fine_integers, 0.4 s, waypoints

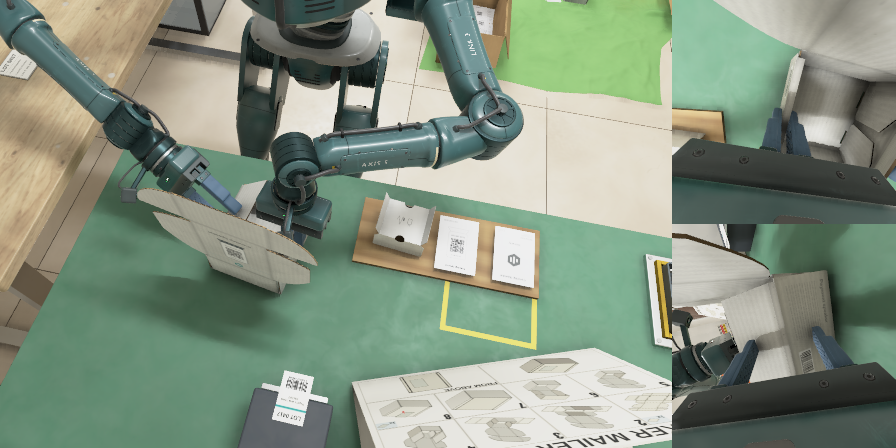R 477 -17 88, 30 81 -50, -7 -50 -86, 74. L 494 109 65, 14 -2 -99, -12 -99 0, 8. Base. Camera 849 246 829, -47 -9 -88, -23 97 3
47719,-1659,8756,-20909,2529,-2824,7403,49435,10947,6487,31193,-1885,2179,817,0,0,0

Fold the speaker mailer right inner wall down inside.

48027,-265,7528,-25023,2261,-2534,7406,49432,10945,6486,31200,-1879,2167,2516,-1,1,0
